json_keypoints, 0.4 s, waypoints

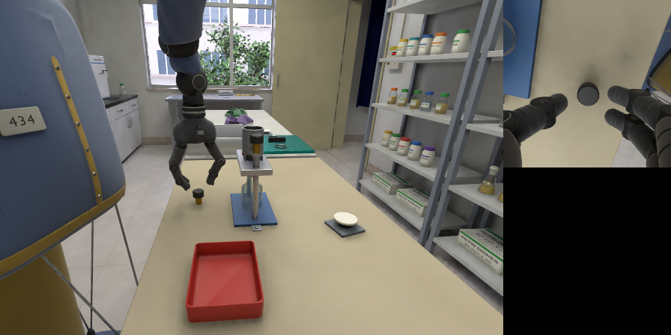R 329 248 75, 0 0 -100, -86 -50 0, 45, tips 0 -35 176, 15 33 178, -15 33 178. Base. Camera 626 -398 368, -20 92 -34, 97 22 2
{"arm": {"points": [328.2, 248.4, 195.4, 356.9, 264.9, 75.5, 300.4, 231.8, 75.3], "thumb": [0.0, -34.8, 176.5], "index": [15.2, 33.4, 177.8], "middle": [-15.2, 33.1, 177.6]}, "base": [0.0, 0.0, 0.000]}

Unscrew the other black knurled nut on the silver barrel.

{"arm": {"points": [340.0, 244.1, 285.7, 373.4, 240.7, 165.8, 307.6, 247.8, 165.6], "thumb": [0.0, -35.6, 176.4], "index": [15.2, 34.0, 177.7], "middle": [-15.2, 34.0, 177.6]}}
